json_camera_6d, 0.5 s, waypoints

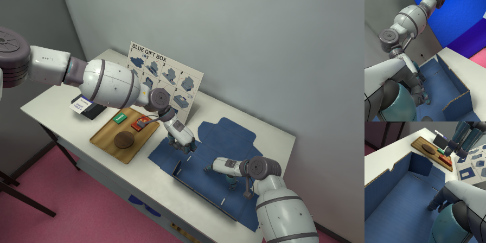R 157 246 910, -8 58 81, -80 -52 30, 82, tips 21 -14 151, 22 122 155, 8 54 93. L 7 126 872, 11 67 73, -82 -36 45, 5, tips 24 -24 133, 30 -44 90, 8 -55 93. Camera 883, 7 -60 -80
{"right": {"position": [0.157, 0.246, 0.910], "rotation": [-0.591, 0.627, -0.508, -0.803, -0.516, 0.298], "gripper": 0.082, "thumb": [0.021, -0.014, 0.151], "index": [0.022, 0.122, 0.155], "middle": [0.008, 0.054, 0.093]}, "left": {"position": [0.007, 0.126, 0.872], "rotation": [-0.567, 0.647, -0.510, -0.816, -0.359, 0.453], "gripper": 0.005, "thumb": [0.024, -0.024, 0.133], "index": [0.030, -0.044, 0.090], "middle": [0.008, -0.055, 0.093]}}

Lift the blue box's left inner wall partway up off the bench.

{"right": {"position": [0.157, 0.263, 0.926], "rotation": [-0.580, 0.628, -0.519, -0.812, -0.501, 0.300], "gripper": 0.067, "thumb": [0.020, -0.005, 0.153], "index": [0.025, 0.109, 0.158], "middle": [0.008, 0.054, 0.093]}, "left": {"position": [-0.082, 0.108, 0.950], "rotation": [-0.568, 0.640, -0.518, -0.818, -0.507, 0.270], "gripper": 0.005, "thumb": [0.024, -0.024, 0.133], "index": [0.030, -0.044, 0.090], "middle": [0.008, -0.054, 0.094]}}
